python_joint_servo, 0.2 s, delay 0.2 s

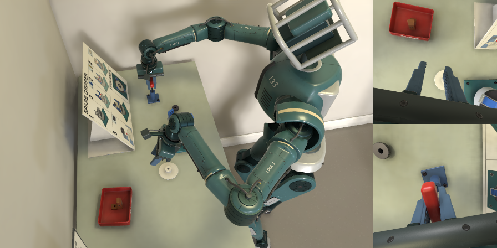R joints 86 16 -92 51 -91 86 -77, 612 -145 944, 1 -1 -100, 93 36 0, 15. L joints 103 68 -96 119 -106 80 63, 478 301 1056, 45 7 -89, 17 -99 0, 32. Torso joints 420. Base. Camera 249 908 2006, 12 -63 -77, -98 -18 -1
right.servo_j([1.508, 0.284, -1.603, 0.885, -1.597, 1.494, -1.338])
right.gripper.move(0.015)
left.servo_j([1.803, 1.181, -1.681, 2.081, -1.853, 1.390, 1.093])
left.gripper.move(0.032)
torso.move(0.420)
base.move(0.000, 0.000, 0.000)

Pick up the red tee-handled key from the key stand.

right.servo_j([1.565, 0.290, -1.585, 0.899, -1.576, 1.555, -1.333])
right.gripper.move(0.000)
